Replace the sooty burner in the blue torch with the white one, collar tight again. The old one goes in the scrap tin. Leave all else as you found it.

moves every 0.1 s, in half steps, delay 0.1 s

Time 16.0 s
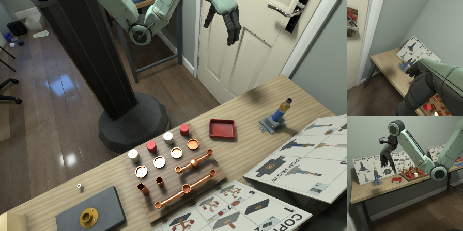C556 R538604415500600500569500428115t519487648i527625649m505626650r484626645e458612437

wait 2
Ri501500500m501500500r500488501
Ri502500500m502500500r500451492
Ri503500500m502500500r502431465
Rm502500500r503443438
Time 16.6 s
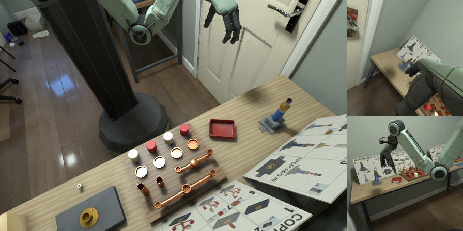C556 R538604415500600500569500428115t519487648i529625649m507626650r483589642e458612437

Rr504475447
hold
Rr500500492
hold
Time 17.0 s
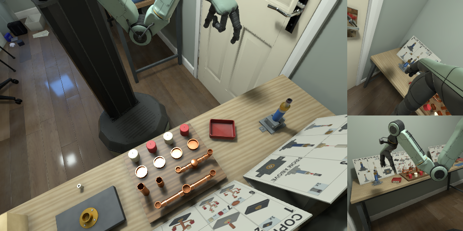C556 R538604415500600500569500428115t519487647i530625649m508626650r487548581e458612437

B504500500
B514500500
B527500500
B539500500
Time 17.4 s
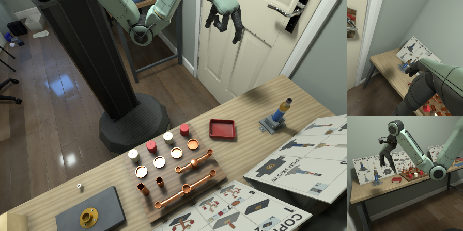C556 R540604413500600499569499428115t519487647i530625649m508626650r487548580e460612435

B547500500
B550500500
B548500500
B542500500
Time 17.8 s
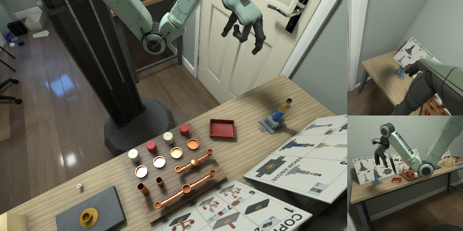C556 R555605397500600500569500428115t519487647i530625649m508626650r487548580e473612421

B533500500
B522500500
hold
hold
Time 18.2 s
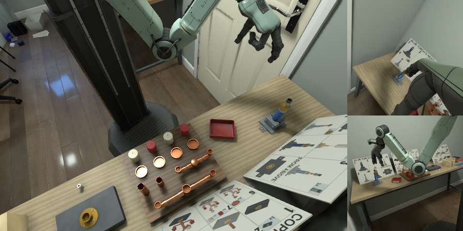C556 R564605387500600500569500428115t519487647i530625649m508626650r487548580e484612410

hold
hold
hold
hold
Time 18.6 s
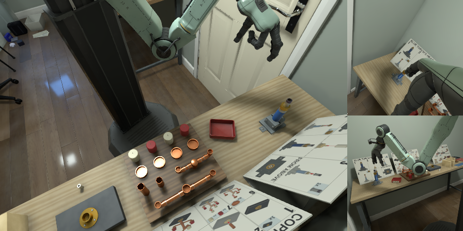C556 R563604388500600500569500428115t519487647i530625649m508626650r487548580e484612410

hold
hold
hold
hold
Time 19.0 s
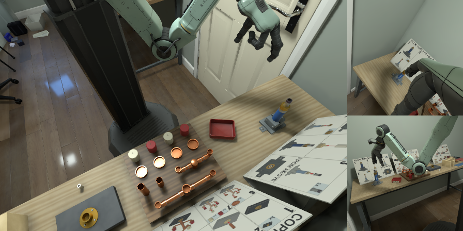C556 R563604388500600500569500428115t519487647i530625649m508626650r487548580e484612410

R509504485500504500500t500502501i500496501m500498500
R517508469500510500500t500505501i500492501m500494500
R526514452500516500500t500508501i500490500m500491500
R538518437500520500500t500510501i500490500m500490500
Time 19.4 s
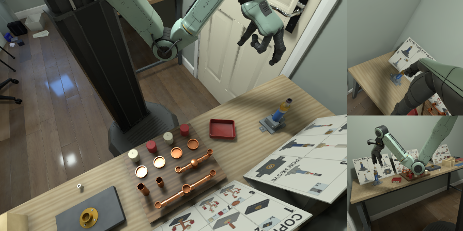C556 R566606383500600500565500424111t520490648i530618650m508621650r487548580e485612408

R545520424500524500500t500509501i500490500m500490500
R550522416498526498500t500506500i500490500m500490500
R550524414498526498500t500504498i500490500m500490500
R550524416498526498500t500503498i500496500m500495500
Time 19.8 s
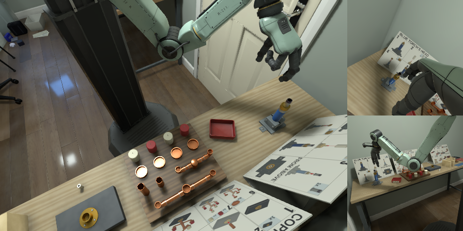C556 R577611366499600500550501413085t520502650i530604650m508608650r487548580e491607403

R545520424498526498500t500506500i500497500m500495500
R536518437498522498500t500505500m500496500
R524516456498514498500t500505500
R514514475498508498500t500504500
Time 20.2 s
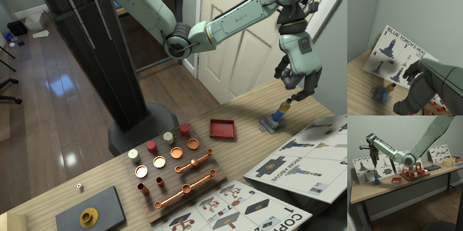C556 R586615351499600501534501406074t520507649i530600650m508601650r487548580e498600396

R507508491t500501500
Rt500508500i500496500m500495499r500500499
Rt500501500i501500500m500499500r500501500
Rt500504500i500499500m500499500
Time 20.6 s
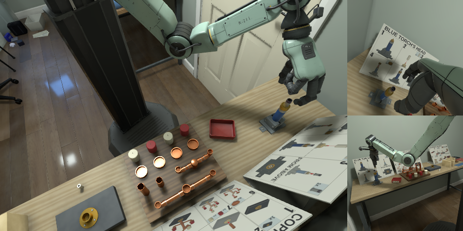C556 R587617349500600500532500405066t520513649i530598650m508598649r487548579e500599395

Rt500499500i500502500m500502501r500500501
hold
Rm500501500
hold
R500502500t500502500i500498500m500498500
R506512499t500505500i500495500m500494500
R512528499t500509500i500492500m500491500
R516548499t500511500i500490500m500490500
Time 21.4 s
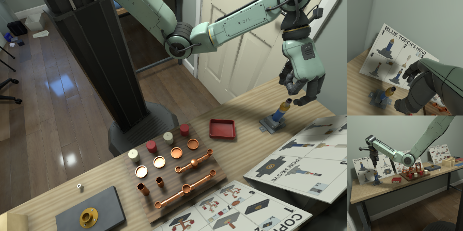C556 R588618349500600500532500405063t520515649i531598650m508597650r487548580e499599395

R518562500t500511500i500489500m500490500
R512568499t500510500i500489500m500489500
R506564499t499510500i500490500m500489500
R502548500t499510500i500490500m500489500
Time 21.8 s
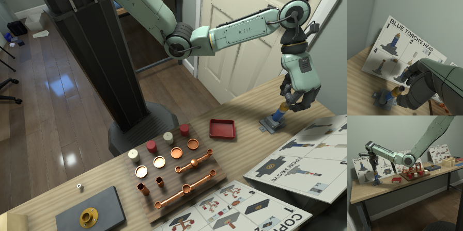C556 R591630348499600500532500405037t520528649i531584650m508584650r487548580e498600396

R500530500t500509500i500494500m500495500
R498516500t500500499i500499499m500499499
Rt502519494i499491497m500492496r500500498
Rt504536485i497482493m499483492r500500496
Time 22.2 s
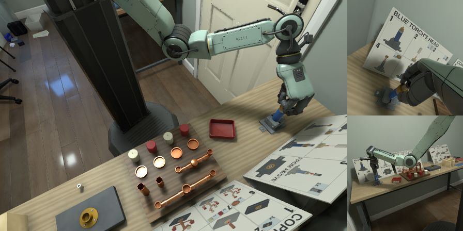C556 R591638349500600500532500405023t519534649i531577650m508576650r487548580e497602396

Rt506548477i496476491m499477489
Rt506548475i496475490m499478488r500500496
Rt506549474i496474489m498476488r500500497
Rt505547476i496474490m498477488r500500497
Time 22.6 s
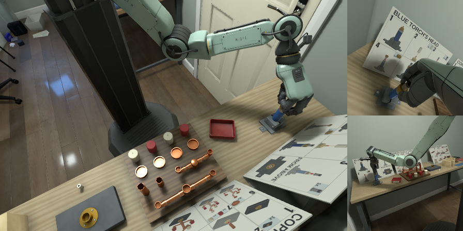C556 R591638349500600500532500405019t521537648i530576650m509574649r487548576e496602396

R500502498500498500500t505544479i497475490m501480490r500500497
R502500496502484500500t504540481i498477491m503486493r500501497
R508500499502468500500t499536484i497478492m500489494r500501497
R506500499500462498500t498532487i497480493m501491496r500501497
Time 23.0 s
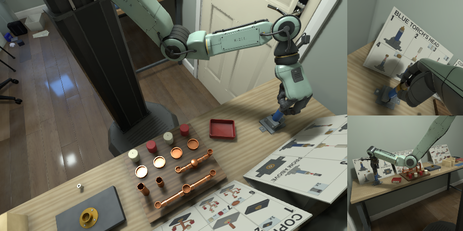C556 R590638349499600500536500407017t524537648i531577650m506569648r487549572e495603396

R506500499500460498500t496530488i498481494m501494497
R508500499500460498500t495528490m501495498r500501498
R510500501500460498500t500525491m501497499r499502499
R510500503500460498500t500524491m501498499
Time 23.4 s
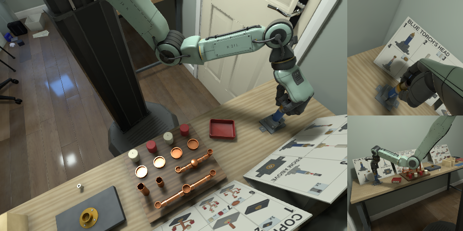C556 R590638348499600500561500421016t519538648i531578650m507568647r487550568e490606394

R510500503500460498500t500524492i497482495r500501499
R508500505500460500500i497482494
R508500505502460500500t504527491i497482494m500495499
R506500505502460498500t507525491m500494498
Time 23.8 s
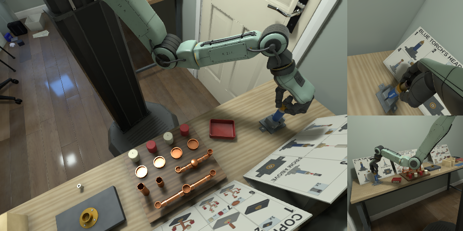C556 R591638347500600499581500442016t514538647i531576650m508570648r486552567e488607391

R504500504502464498500
R504500504502478500500t509524492i497485494m500495498
R503500506500492500500
hold
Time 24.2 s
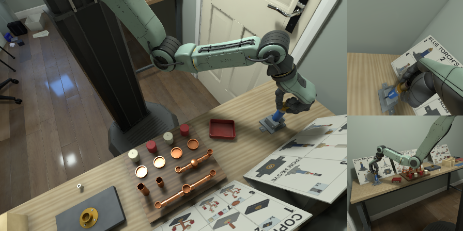C556 R591638347500600500593500462016t514538647i532576650m507570648r486552567e487607388

Rt509525491i496483494
R500500502500500500500t510528490i496481494m500494497
hold
R502500502
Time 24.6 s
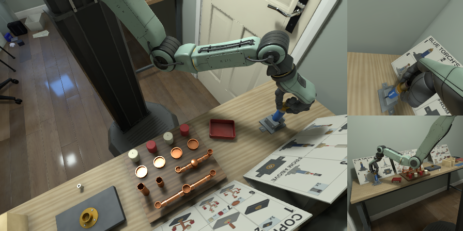C556 R591638347500600499593500463016t515538647i531577650m507570648r486552567e486607388

hold
R500500500t511527490i497480493m500494498
hold
hold
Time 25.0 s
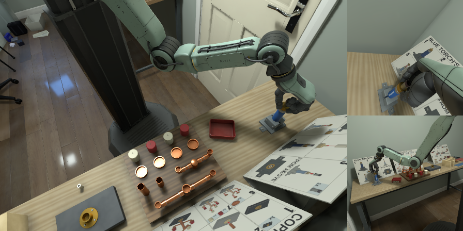C556 R591638347500600499593500463015t516538648i532577650m507569648r486552567e486607388

hold
R500500500
Ri495479492m500496499
hold
hold
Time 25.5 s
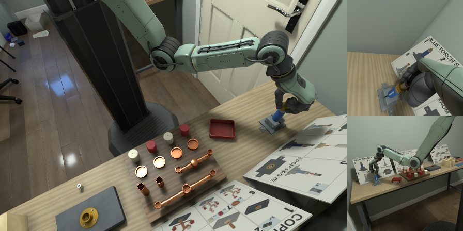C556 R591638347500600499593500463015t517538648i532577650m507568648r486552567e486607388

hold
R504500504500498500500t505516495i498487496m500499499
R505500507502498500500t500502500i500499500m500501500
R505500507t499500500i500501500
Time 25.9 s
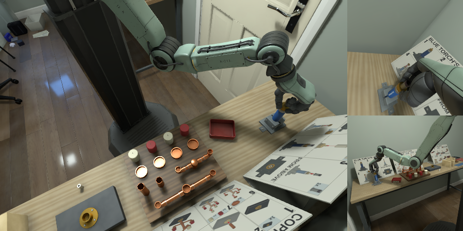C556 R591638347500600499593499464016t518538648i531578650m507568648r486552567e486607388

R507500509t500500499m500501500
R520500524t501500499i500501499m500501500
R533498535500500500500t502500500i500501500m500502500
R535498513t503500500i500505500m501504500
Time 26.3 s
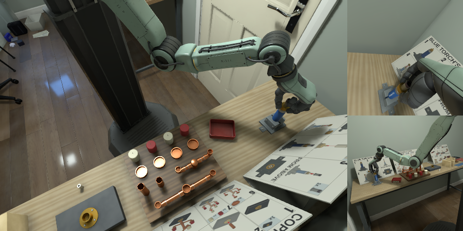C556 R592638348500600500593500463023t515532648i531579650m507570648r486552567e487607388

R524500474t506500500i500507500m501511500r500498505
R501498446t504499499i500507500m501514501r500496508
R475500440t501505499i500504500r500498509
R451500461t494510499i499500500m500504501r500499507
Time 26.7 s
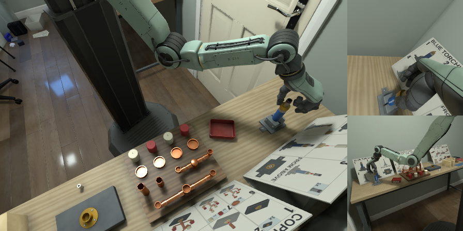C556 R596638347499600500593501464047t526518649i531586650m508582649r487549572e491604386

R440500499t496509499
R457498534t498502500i500499500r500500502
R487498553r500500501
R513500557r500500501
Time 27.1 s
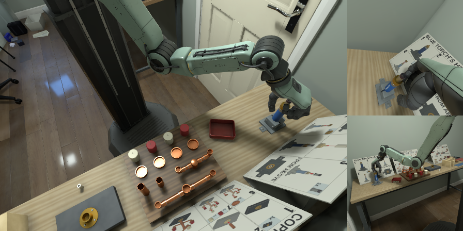C556 R586638344501600500593499463040t520527648i530588650m508586650r487548579e483609387

R529504555i501489499
R549502531i500488498
R562502502i500495499m502494499
R545498470i500501500
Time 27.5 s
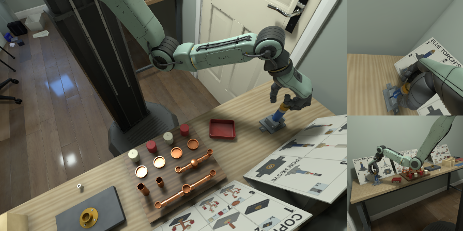C556 R592638353500600500593500463041t519526649i531585650m508588650r487548580e486608390

R512500453m500500499
R485498444t499501500m500501500
R467498443t492505499
R449500461t488509499
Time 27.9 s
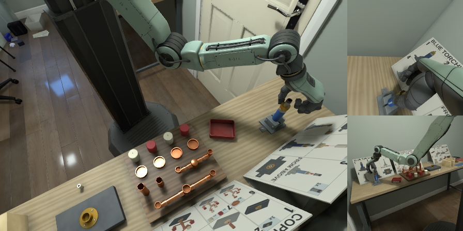C556 R596638347499600501593501464048t530518650i531586650m508586649r487548580e491603386

R442502497t493509498
R459502534t499502500
R487498555t501499500
R513498559t502498501
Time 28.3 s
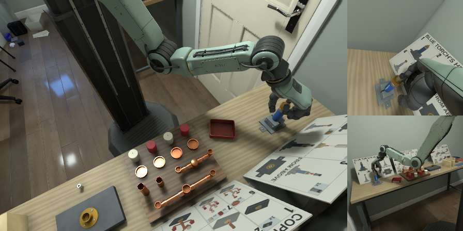C556 R586638344501600500593499463040t517528648i531587650m508586650r487548580e483609387

R529502557i500489499
R549502531i499488499
R562502500i500496500m501493499
R543498470i500501500
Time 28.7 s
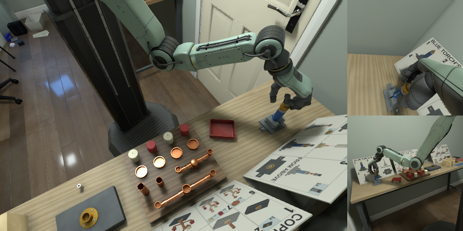C556 R592638353500600500593500463042t519526649i531585650m508588650r487548580e487608391

R512500453m500499500
R485498444
R467498443t493505499m500501500
R451500463t489511498
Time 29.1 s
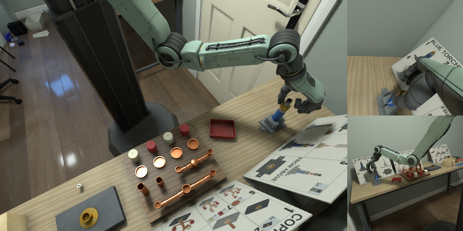C556 R596638347499600501593501464049t528517650i531586650m509585650r487548580e491603386

R442502499
R459502534t500501500
R487498553
R513498557
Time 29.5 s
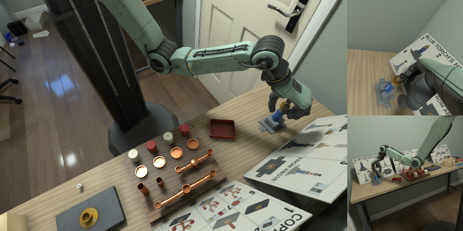C556 R586638344501600500593499463040t518527648i530587650m509586650r487548580e483609387

R529502557i501490499
R549502531i500487499
R562500502i500495500m500493499
R543498470i500501500
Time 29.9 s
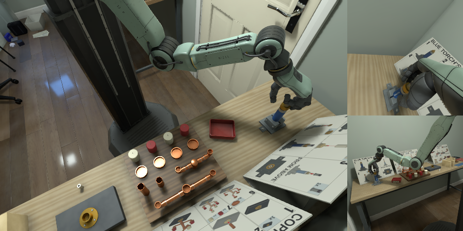C556 R592638353500600500593500463041t519526649i531585650m508588650r487548580e486608390

R512500453m500499500
R487498445t499501500
R469500443m500501500
R449500461t488510499
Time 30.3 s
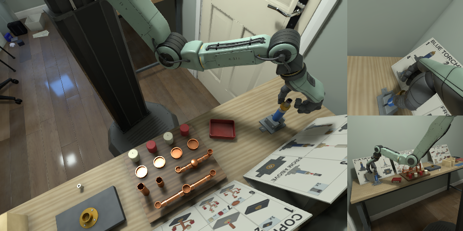C556 R596637347499600501593501464049t529518650i531586650m508585650r487548580e491603386

R440502499t494509499
R459500534t500502500
R489498555t502499500
R513500559
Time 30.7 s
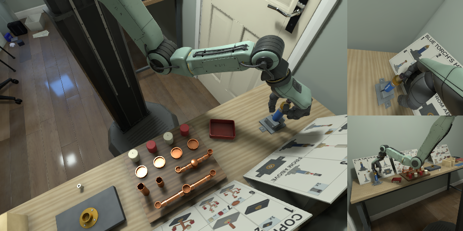C556 R585638344501600500593499463040t517528649i530587650m508586650r487548580e483609387

R531502557i501489499
R549500531i500487499
R562500500i500495500m501493499
R543498470i500501500
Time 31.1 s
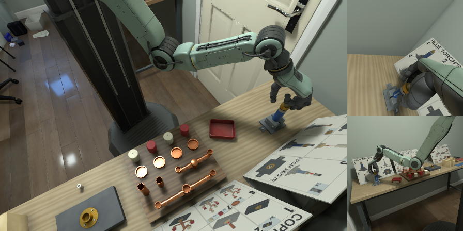C556 R592638353500600500593500463041t519526649i531585650m508588650r487548580e487608390

R512500453m500499500
R487498445
R469500443t493506499m500501500
R451498465t489511499
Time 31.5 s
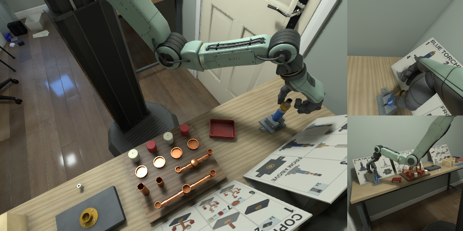C556 R596638347499600501593501464049t528517650i531586650m508585650r487548580e491603386

R440500499t495508499
R459500532t500501500
R487498555
R513500559
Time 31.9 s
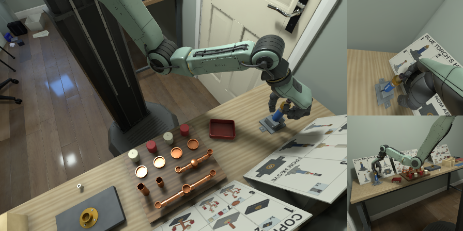C556 R586637344501600500593499463040t518528649i531587650m508586650r487548580e483609387

R531504557t501499500i501490499
R551502531i500487499
R562500502m501493498
R543496470i499500500
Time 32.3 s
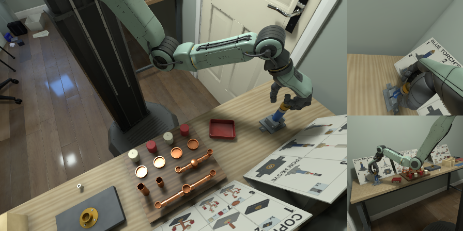C556 R592638353500600500593500463041t519527649i531585650m508588650r487548580e487608390

R512500453i500502500m500499500
R487500445m500501500
R473500443t492506499
R482498458t489511499
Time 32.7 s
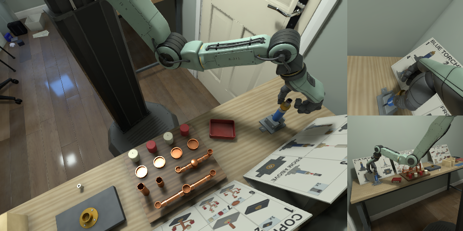C556 R596638346499600501593501464049t528517650i531585650m508586650r487548580e491603386

R496500482t495509499
R502502498t500502500
Rt502499500
hold
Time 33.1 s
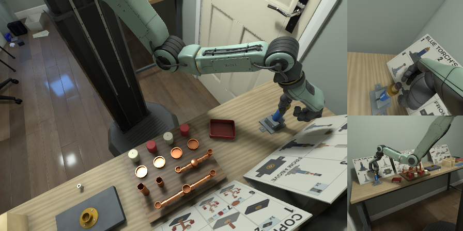C556 R594638340500600500593500464039t517528648i531586650m508586649r487548580e490604384

hold
hold
R500500500
hold
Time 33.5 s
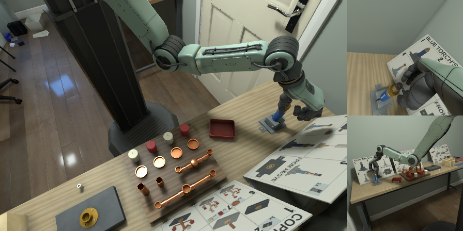C556 R594637340500600500593500464040t519527649i531586650m508586649r487548580e490604384

hold
R467500507
R442500519
R455500536
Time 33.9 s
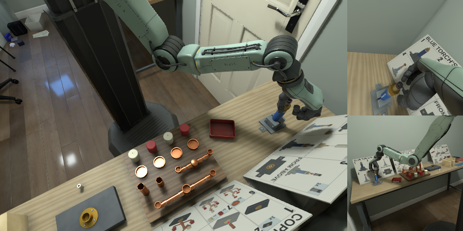C556 R591637341500600500593500464040t519527649i531586650m508586649r487548580e488605385

R485498549
R513502557
R531502557i501489499
R549500533i500487499
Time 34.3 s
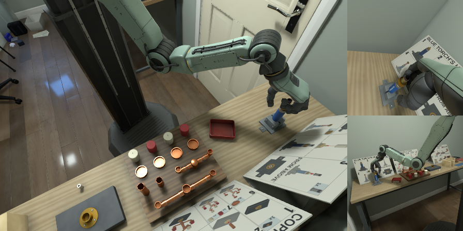C556 R587637349501600499593499463046t519527649i531596651m508588650r487548580e483610390

R560500500i500495499m501493499
R541498468i500501500
R512500453m500499500
R487498447
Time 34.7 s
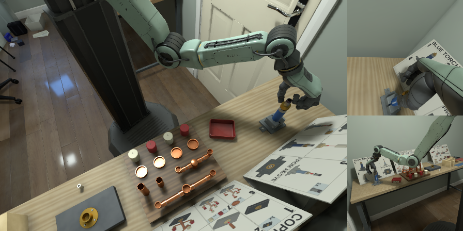C556 R597637351499600500593501464040t521525649i531584649m508586649r487548580e491604388

R469498445t493505499m500501500
R451498465t489510499
R440502499t495508499
R459502532t500502500
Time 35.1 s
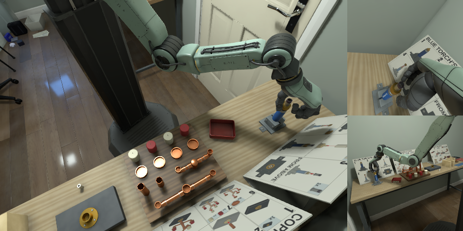C556 R591637342500600500593500463041t519525649i531586650m508586649r487548580e487606385

R487498553t502499500
R513498559
R531502559i501489499
R551502533i500487499
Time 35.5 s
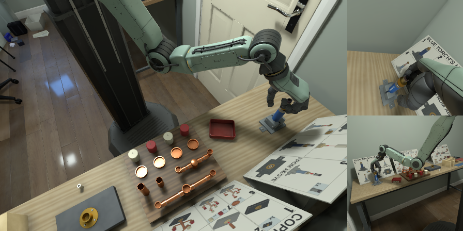C556 R587637349501600499593499463046t519527648i531596651m508588650r487548580e483610390

R562502502m501493499
R543498470i499500500
R513500451i500502500m500499500
R485498444i500502500
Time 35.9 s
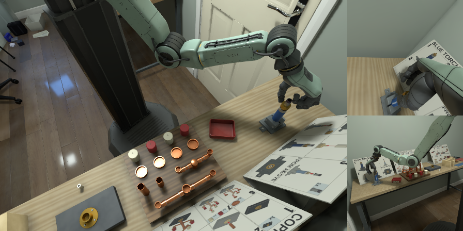C556 R597637351499600500593501464040t520526648i531584650m508586649r487548580e491604388

R467498443t492505499m500501500
R449500463t489511499
R442502499t495508499
R459500534t500501500
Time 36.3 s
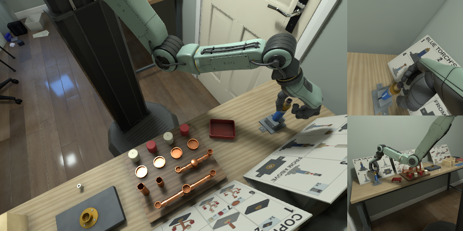C556 R591637341500600500593500463041t519526648i531586650m508586649r487548580e487606385

R487498555
R513500559
R531502559t501499500i501490499
R549502533i500487499
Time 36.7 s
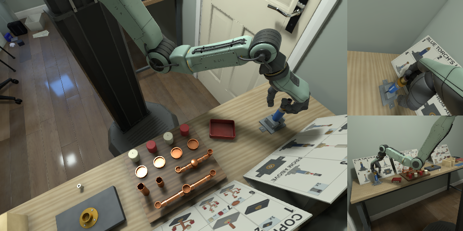C556 R587637349501600499593499463046t519527648i531596651m508588650r487548580e483610390

R562500502m501493499
R545498470i499500500
R512500453i500502500m500499500
R485498444t499501500
